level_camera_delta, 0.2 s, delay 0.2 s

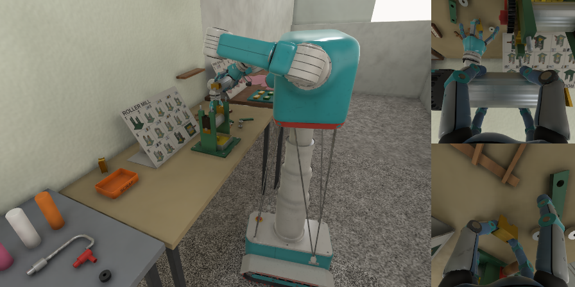R -25 580 1314, 1 99 -11, 88 -6 -47, 24, tips 0 -18 123, 76 0 122, 0 19 123, -75 0 122. L 20 320 1178, -65 68 34, 10 52 -85, 73, tips 0 44 123, 45 0 123, 0 -42 123, -43 0 123. Base. Camera 619, -3 49 87, 100 6 0

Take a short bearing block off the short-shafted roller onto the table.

R500508500500500500485t500511495i500500500m500484492r500500500 L501497499500500500485t501479496i464501489m509533489r527501494
